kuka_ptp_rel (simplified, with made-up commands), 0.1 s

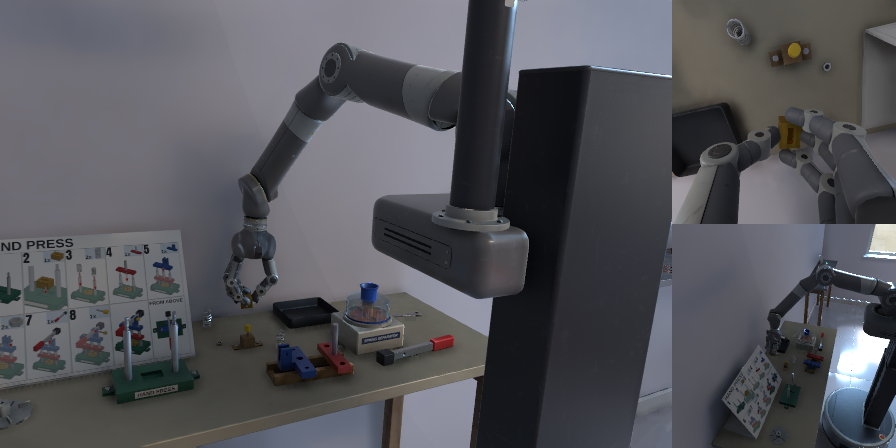R joints -11 70 7 69 -19 46 -70, 707 191 92, 2 5 -100, 23 97 6, 23, tips 0 -16 174, 30 10 175, 0 31 180, -30 5 172. Torso joints 979. Base. Camera -539 572 558, 88 -44 -20, -43 -90 5

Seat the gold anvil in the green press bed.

PTP_REL {A1 -0.36, A2 -1.33, A3 0.74, A4 2.43, A5 -0.74, A6 -1.06, A7 -1.64}
GRIP(8.3)
